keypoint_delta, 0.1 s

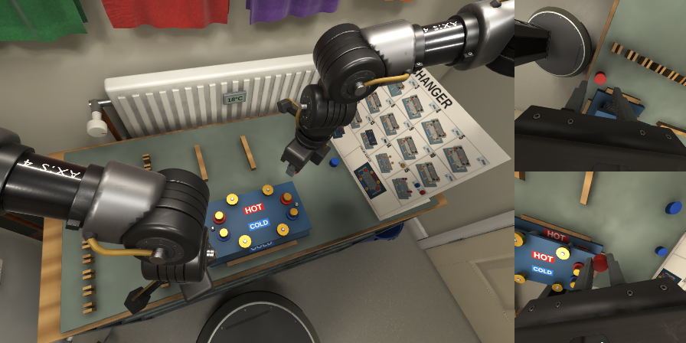R 149 497 291, 0 100 1, 63 0 77, 25. L -65 550 59, 0 100 0, -48 0 88, 46. Base. Camera 638, 10 87 48, 99 -12 0

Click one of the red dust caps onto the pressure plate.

R487502445515500519488501478 L500500500 B500500500
